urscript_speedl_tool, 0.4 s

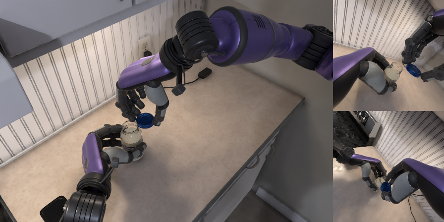R -65 630 582, 4 100 -1, -93 4 36, 52, tips 25 42 218, 36 121 219, 7 119 220, -22 116 213, -48 119 191. L -121 753 590, 59 44 68, 75 0 -66, 68, tips 26 -31 217, 36 -124 220, 7 -126 220, -22 -121 213, -48 -124 191. Camera 851, 1 72 69, 100 -1 0

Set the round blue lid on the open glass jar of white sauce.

speedl(in_tool([0.024, 0.099, 0.045, 0.01, 0.01, -0.13]), a=5) # right
rq_move(198) # right
set_thumb([0.000, 0.000, 0.000]) # right
set_index([0.000, 0.000, 0.000]) # right
set_middle([0.000, 0.000, 0.000]) # right
set_ring([0.000, 0.000, 0.000]) # right
set_little([0.000, 0.000, 0.000]) # right
speedl(in_tool([-0.013, 0.002, 0.009, 0.00, 0.00, 0.00]), a=5) # left
rq_move(174) # left
set_thumb([0.000, 0.000, 0.000]) # left
set_index([0.000, 0.000, 0.000]) # left
set_middle([0.000, 0.000, 0.000]) # left
set_ring([0.000, 0.000, 0.000]) # left
set_little([0.000, 0.000, 0.000]) # left
